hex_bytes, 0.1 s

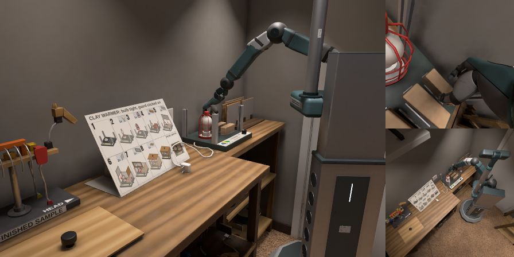R 104 392 1590, 11 99 -3, -87 11 48, 30, tips 15 16 124, 15 77 126, 7 44 70. Base. Camera 471, 0 27 96, 100 0 0

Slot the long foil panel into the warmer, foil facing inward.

7F17CB72582F82A833B16800800800800800800800800800800800800
